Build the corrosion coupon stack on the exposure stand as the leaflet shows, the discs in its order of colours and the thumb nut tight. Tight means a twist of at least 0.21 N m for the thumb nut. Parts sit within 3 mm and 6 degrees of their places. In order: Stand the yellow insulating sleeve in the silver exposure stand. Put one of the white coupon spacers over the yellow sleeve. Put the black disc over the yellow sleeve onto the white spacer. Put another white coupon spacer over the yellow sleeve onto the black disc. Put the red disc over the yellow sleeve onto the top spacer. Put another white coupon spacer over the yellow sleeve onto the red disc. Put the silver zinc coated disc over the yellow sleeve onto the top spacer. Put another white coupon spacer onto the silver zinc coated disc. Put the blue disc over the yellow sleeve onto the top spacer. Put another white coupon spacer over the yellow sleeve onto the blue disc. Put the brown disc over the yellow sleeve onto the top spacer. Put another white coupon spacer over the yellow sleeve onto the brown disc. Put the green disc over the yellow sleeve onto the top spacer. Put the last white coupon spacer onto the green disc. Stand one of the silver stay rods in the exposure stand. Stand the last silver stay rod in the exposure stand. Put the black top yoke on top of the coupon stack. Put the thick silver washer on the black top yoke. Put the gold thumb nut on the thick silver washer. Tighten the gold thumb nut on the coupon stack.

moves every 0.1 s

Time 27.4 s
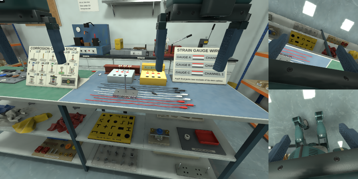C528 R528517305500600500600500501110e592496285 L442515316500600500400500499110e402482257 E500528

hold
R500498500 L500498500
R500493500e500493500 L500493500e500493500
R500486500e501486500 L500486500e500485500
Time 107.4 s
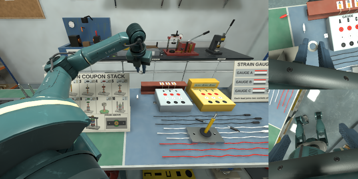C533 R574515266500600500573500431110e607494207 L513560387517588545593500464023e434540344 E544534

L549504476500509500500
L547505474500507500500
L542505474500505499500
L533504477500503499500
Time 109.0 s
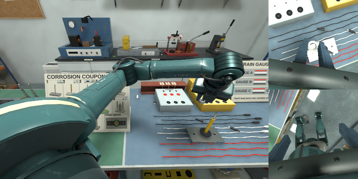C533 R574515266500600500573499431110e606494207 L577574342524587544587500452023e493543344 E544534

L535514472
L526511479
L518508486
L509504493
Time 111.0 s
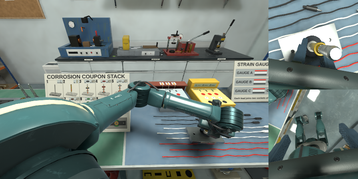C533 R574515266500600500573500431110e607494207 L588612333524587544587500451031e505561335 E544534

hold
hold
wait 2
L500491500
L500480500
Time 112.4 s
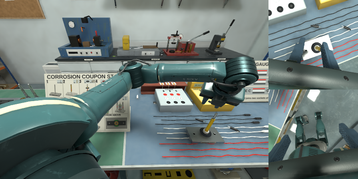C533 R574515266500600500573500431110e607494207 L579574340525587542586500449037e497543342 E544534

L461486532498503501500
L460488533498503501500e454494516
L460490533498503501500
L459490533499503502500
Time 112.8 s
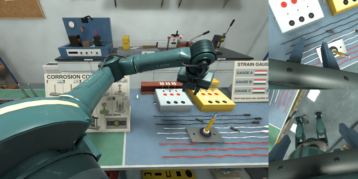C533 R574515266500600500573500431110e607494207 L562568355526588539584499445037e477541348 E544534

L459491532499502502500
L459490532498502501500
L458491531
L457492530499499501500
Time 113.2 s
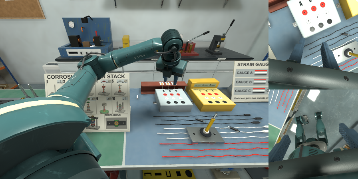C533 R574515266500600500573500431110e607494207 L543564369526589537582500443037e458541349 E544534

L456493529499497501500
L455494529500495501528
L453495527500493501500
L452495525500492500500
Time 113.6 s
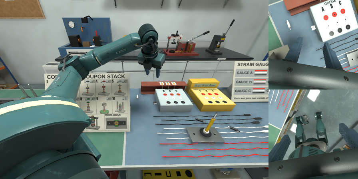C533 R574515266500600500573500431110e607494207 L523561381523590538586500448051e442540346 E544534

L451497524500491500500
L451498523500489500500
L450498522501487500500
L449499520501486500500
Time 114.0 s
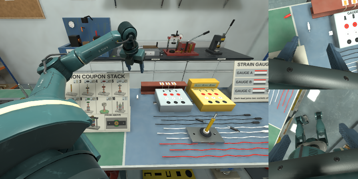C533 R574515266500600500573500431110e607494207 L500560391517590541593500463065e428540341 E544534

L448501518501484500500
L448502518501482500500
L447502517501482500500
L447503515502482501500
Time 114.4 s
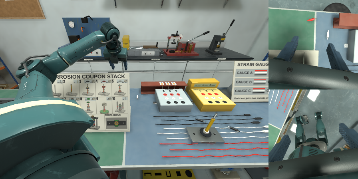C533 R574515266500600500573500431110e607494207 L477561399506589545599499488065e417540334 E544534

L447503513502482501500
L446503512501482500500
L445504511500482500500
L446505509500482501500
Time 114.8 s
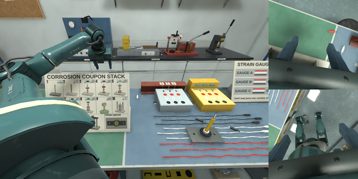C533 R574515266500600500573500431110e607494207 L453562405493588546599499516065e409539327 E544534

L446505508501482501500
L446505507501483500500e488500488
L445505506500483500500e490502491
L445506505500483500500
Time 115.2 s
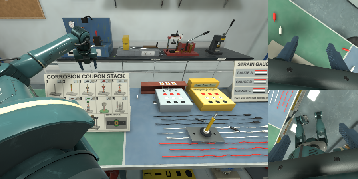C533 R574515266500600500573500431110e607494207 L428565408481588543591499542065e404539322 E544534

L446507503500483501500
L445507501500484501500
L446506501500484500500
L446507500499484500500
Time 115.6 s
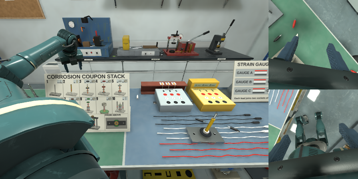C533 R574515266500600500573500431110e607494207 L404568408471589536577500563065e401538318 E544534

L447508498499485500500
L447510495500487500500
L448512491500489500500
L449514488500491500500e494502492
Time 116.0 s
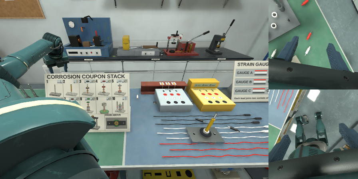C533 R574515266500600500573500431110e607494207 L380573406465589528563500578065e400538317 E544534

L451516484501493501500e491503490
L454517481501495501500
L456519478
L457520475
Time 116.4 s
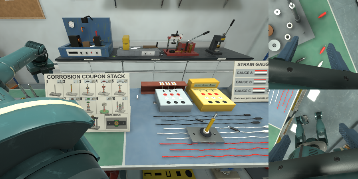C533 R574515266500600500573500431110e607494207 L359581398462589526556500583065e396538310 E544534

L460521472501501501500
L463522470501503501500e486508473
L466523468501505501500
L467525468501506501500
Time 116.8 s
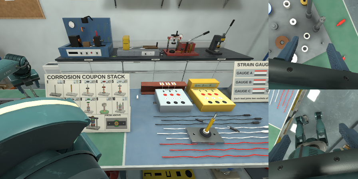C533 R574516266500600500573500431110e607494207 L342591384462588529560500580065e391541298 E544534

L467524467500506501500
L467523467501505501500
L468523469501504500500e496515482
L470521472500504500500e499518488
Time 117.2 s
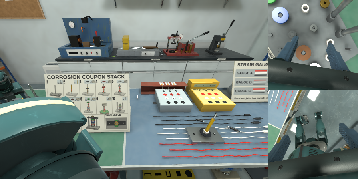C533 R574515266500600500573500431110e607494207 L328602370463587533566500575065e388546289 E544534

L477515479
L485510485
L493505492
hold
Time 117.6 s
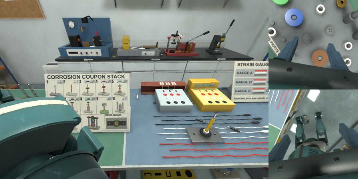C533 R574515266500600500573500431110e607494207 L320607363463587533568500574065e388550287 E544534

hold
hold
B498502500
B494506500
B488512500
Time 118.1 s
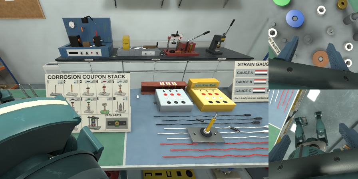C533 R574516266500600500573500431110e606494207 L320607363463587533567500574065e387550287 E544534

B482518500
B476524501
B472528501
B469531500
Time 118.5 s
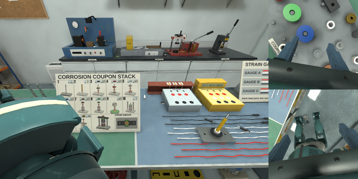C533 R574515266500600500573500431110e607494207 L320607363463587533567500574065e388550287 E544534

B466533500
B465534501
B466534501
B469532500
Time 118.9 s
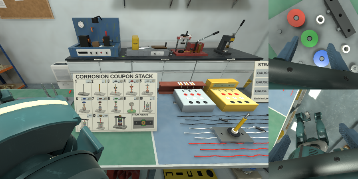C533 R574515266500600500573500431110e607494207 L320607363463587533567500574065e388550287 E544534

B471529500
B475525501
L500500500 B479520501
B485515500
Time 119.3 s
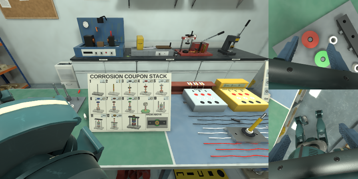C533 R574515266500600500573499431110e607494207 L320607363463587533567500574065e388550287 E544534

B491509500
hold
hold
L501505501 B500500500
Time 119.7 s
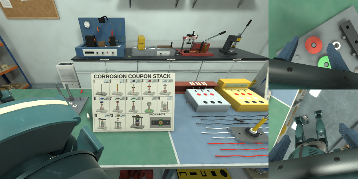C533 R574515266500600500573499431110e607494207 L320607363463587533567500574065e388550287 E544534

L501513503
L501520504500501500500
L502522504
L502519502
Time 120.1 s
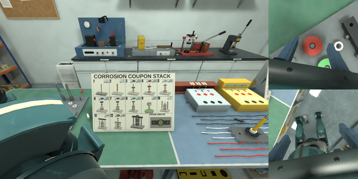C533 R574515266500600500573500431110e607494207 L321615364463587534568500573065e389554289 E544534

L500515501
L499508500
hold
hold
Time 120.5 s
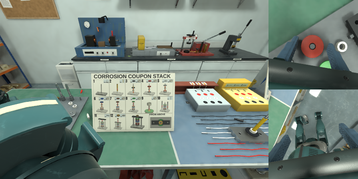C533 R574515266500600500573500431110e607494207 L321619365463587534568500573065e390556291 E544534

L500500500500500500476
hold
hold
hold
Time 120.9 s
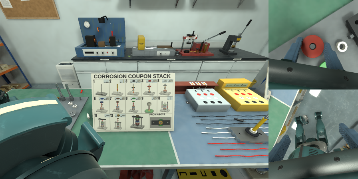C533 R574515266500600500573500431110e607494207 L321619365463587534568500573048e390556291 E544534

hold
hold
hold
L500500500500500500490
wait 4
L500491500
L501481500
L503468500
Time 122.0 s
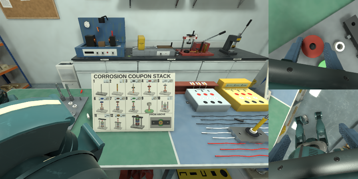C533 R574515266500600500573499431110e607494207 L321615365463587534568500573048e389553290 E544534

L506458502499499498500
L517456505496497496500e498479500
L529459509495497494500e499479503
L537465511495502495500e499480498
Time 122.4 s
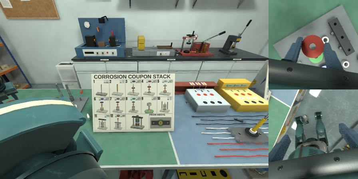C533 R574516266500600500573499431110e607494207 L328597367467590529566500575048e388544288 E544534

L544472512497509497500
L548477512499514499500
L550480512501517500500
L552482512501518500500e498498489
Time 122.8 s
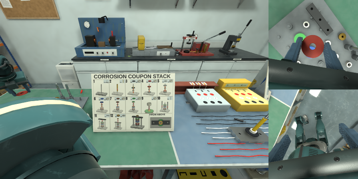C533 R574516266500600500573499431110e607494207 L349585372474591532579500561048e387538283 E544534

L552483512501519500500
L552483513501519500500
L552483513502518500500
L552482512502518500500e501499504
